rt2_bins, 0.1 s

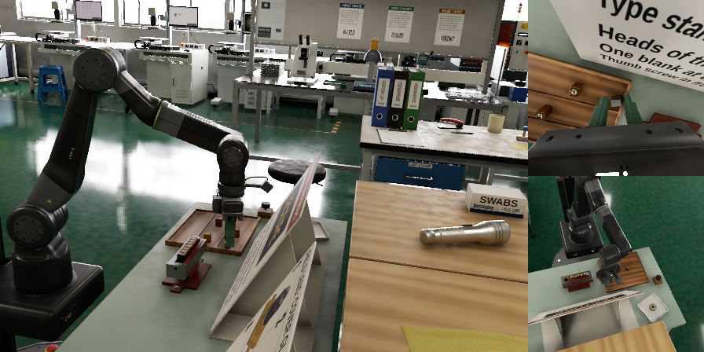R 560 44 35, -1 0 -100, 35 -94 0, 26. Camera 833 -1041 577, -17 93 -32, 98 19 6

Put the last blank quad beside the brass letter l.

0 128 128 128 128 128 128 227
